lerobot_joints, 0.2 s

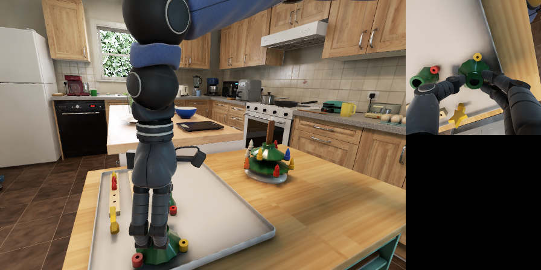R joints 106 8 -115 108 -64 8 53, 642 107 50, 0 0 -100, -71 70 0, 30, tips 0 -27 176, 15 26 178, -15 26 177. Torso joints 663. Base. Camera 370 261 318, 69 -67 -26, -69 -72 3
{"j1.pos": 106.4, "j2.pos": 8.0, "j3.pos": -115.1, "j4.pos": 107.9, "j5.pos": -63.8, "j6.pos": 8.5, "j7.pos": 52.9, "grip.pos": 20, "thumb_x.pos": 0.0, "thumb_y.pos": -26.9, "thumb_z.pos": 175.9, "index_x.pos": 15.2, "index_y.pos": 25.9, "index_z.pos": 177.7, "middle_x.pos": -15.2, "middle_y.pos": 26.0, "middle_z.pos": 177.3, "t1.pos": 662.7, "forward.pos": 0.0, "left.pos": 0.0, "turn_left.pos": 0.0}

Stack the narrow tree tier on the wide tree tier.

{"j1.pos": 106.5, "j2.pos": 8.1, "j3.pos": -115.0, "j4.pos": 108.0, "j5.pos": -63.9, "j6.pos": 8.6, "j7.pos": 53.0, "grip.pos": 10, "thumb_x.pos": 0.0, "thumb_y.pos": -14.3, "thumb_z.pos": 171.5, "index_x.pos": 15.2, "index_y.pos": 15.8, "index_z.pos": 175.0, "middle_x.pos": -15.2, "middle_y.pos": 17.1, "middle_z.pos": 175.3, "t1.pos": 662.8, "forward.pos": 0.0, "left.pos": 0.0, "turn_left.pos": 0.0}
